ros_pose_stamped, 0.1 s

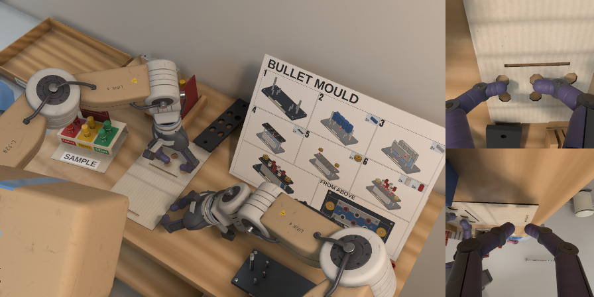R 373 110 59, -4 74 -67, -100 -6 0, 12, tips 0 -15 146, 0 14 147. L 505 206 11, 0 0 -100, -7 100 0, 30, tips 0 24 130, 0 -23 130. Base. Camera -45 -341 1009, 51 37 -77, 56 -83 -3
right_pose: {position: {x: 0.3735, y: 0.1105, z: 0.0585}, orientation: {x: -0.665, y: 0.627, z: 0.295, w: 0.279}}
right_gripper: {position: 0.0122}
right_thumb: {thumb_x: 0.0000, thumb_y: -0.0147, thumb_z: 0.1462}
right_index: {index_x: 0.0000, index_y: 0.0141, index_z: 0.1466}
left_pose: {position: {x: 0.5047, y: 0.2064, z: 0.0109}, orientation: {x: -0.033, y: 0.999, z: 0.000, w: 0.001}}
left_gripper: {position: 0.0304}
left_thumb: {thumb_x: 0.0000, thumb_y: 0.0240, thumb_z: 0.1304}
left_index: {index_x: 0.0000, index_y: -0.0230, index_z: 0.1303}
base: {forward: 0.0000, left: 0.0000, turn_left: 0.000}

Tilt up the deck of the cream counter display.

right_pose: {position: {x: 0.3734, y: 0.1105, z: 0.0586}, orientation: {x: -0.665, y: 0.627, z: 0.295, w: 0.279}}
right_gripper: {position: 0.0125}
right_index: {index_x: 0.0000, index_y: 0.0136, index_z: 0.1472}
left_pose: {position: {x: 0.5048, y: 0.2060, z: 0.0010}, orientation: {x: -0.033, y: 0.999, z: 0.000, w: 0.002}}
left_gripper: {position: 0.0303}
left_index: {index_x: 0.0000, index_y: -0.0229, index_z: 0.1303}
base: {forward: 0.0000, left: -0.0001, turn_left: 0.000}
